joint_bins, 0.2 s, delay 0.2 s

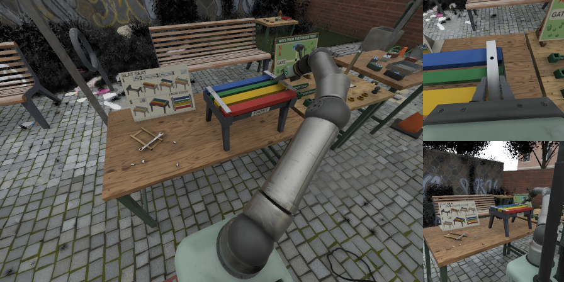R joints 67 55 41 44 2 56 -52, 618 -531 283, 72 2 -70, 2 -100 0, 26. Torso joints 390. Camera 6 120 679, 62 -25 -75, -37 -93 0

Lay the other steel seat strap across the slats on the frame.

127 130 128 126 128 128 128 0 128
